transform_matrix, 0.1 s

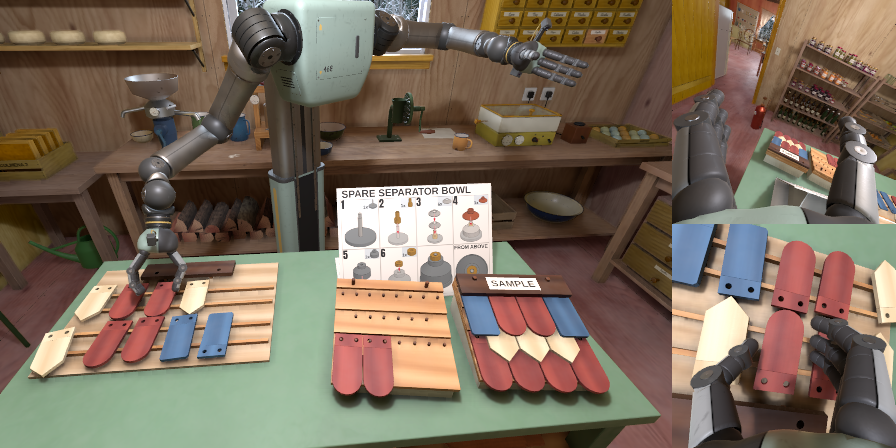R 140 -654 66, 45 -39 -80, -41 -89 20, 60, tips 0 -40 145, 23 38 146, 0 38 146, -23 39 146. L 626 264 542, 84 -54 -7, -50 -81 30, 126, tips 0 76 145, 23 -74 147, 0 -74 147, -23 -74 147. Base. Camera 902 -771 654, -60 59 -54, 70 72 0
right matrix: 0.791 -0.412 0.453 0.140 -0.239 -0.889 -0.391 -0.654 0.564 0.201 -0.801 0.066; gripper: 0.060; thumb: 0.000 -0.040 0.145; index: 0.023 0.038 0.146; middle: 0.000 0.038 0.146; ring: -0.023 0.039 0.146
left matrix: 0.220 -0.496 0.840 0.626 0.220 -0.814 -0.538 0.264 0.951 0.303 -0.070 0.542; gripper: 0.126; thumb: 0.000 0.076 0.145; index: 0.023 -0.074 0.147; middle: 0.000 -0.074 0.147; ring: -0.023 -0.074 0.147
base: 0.000 0.000 0.000

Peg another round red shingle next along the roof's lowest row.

right matrix: 0.790 -0.412 0.455 0.141 -0.243 -0.890 -0.385 -0.655 0.563 0.194 -0.803 0.053; gripper: 0.061; thumb: 0.000 -0.041 0.145; ring: -0.023 0.039 0.147
left matrix: 0.219 -0.496 0.840 0.626 0.219 -0.814 -0.538 0.264 0.951 0.302 -0.070 0.542
